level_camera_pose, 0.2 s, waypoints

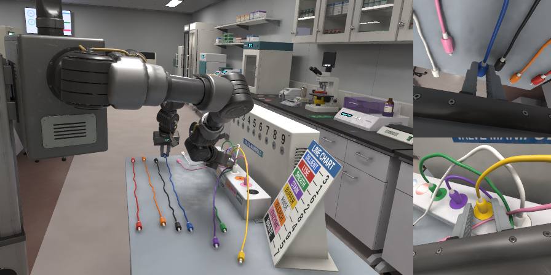R 106 425 1232, 60 46 66, 74 0 -67, 32. L -172 471 1457, -10 90 42, -96 2 -27, 15. Base. Camera 519, 1 25 97, 100 -5 0
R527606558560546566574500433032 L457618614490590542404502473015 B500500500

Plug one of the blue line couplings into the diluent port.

L460613612494594535405506469000
